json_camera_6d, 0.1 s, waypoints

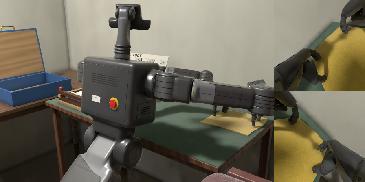R 578 145 1422, 4 95 29, 55 -26 79, 59, tips 15 10 125, 24 84 125, 7 84 126, -10 41 66, -21 39 59. L 440 110 1549, 4 95 29, -81 20 -56, 60, tips 15 -9 124, 24 -85 125, 7 -84 125, -10 -40 66, -22 -39 60. Base. Camera 1349, -3 -96 -29
{"right": {"position": [0.578, 0.145, 1.422], "rotation": [-0.831, -0.135, 0.539, 0.555, -0.264, 0.789], "gripper": 0.059, "thumb": [0.015, 0.010, 0.125], "index": [0.024, 0.084, 0.125], "middle": [0.007, 0.084, 0.126], "ring": [-0.010, 0.041, 0.066], "little": [-0.021, 0.039, 0.059]}, "left": {"position": [0.440, 0.110, 1.549], "rotation": [0.591, 0.215, -0.777, -0.805, 0.204, -0.556], "gripper": 0.060, "thumb": [0.015, -0.009, 0.124], "index": [0.024, -0.085, 0.125], "middle": [0.007, -0.084, 0.125], "ring": [-0.010, -0.040, 0.066], "little": [-0.022, -0.039, 0.060]}, "base": [0.000, 0.000, 0.000]}

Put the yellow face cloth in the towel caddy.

{"right": {"position": [0.578, 0.148, 1.423], "rotation": [-0.828, -0.141, 0.542, 0.559, -0.262, 0.787], "gripper": 0.059, "thumb": [0.015, 0.009, 0.125], "index": [0.024, 0.084, 0.125], "middle": [0.007, 0.084, 0.126], "ring": [-0.010, 0.041, 0.066], "little": [-0.021, 0.039, 0.059]}, "left": {"position": [0.440, 0.114, 1.550], "rotation": [0.585, 0.218, -0.781, -0.810, 0.193, -0.553], "gripper": 0.060, "thumb": [0.015, -0.009, 0.124], "index": [0.024, -0.085, 0.125], "middle": [0.007, -0.084, 0.125], "ring": [-0.010, -0.041, 0.065], "little": [-0.021, -0.039, 0.060]}, "base": [0.000, 0.000, 0.000]}
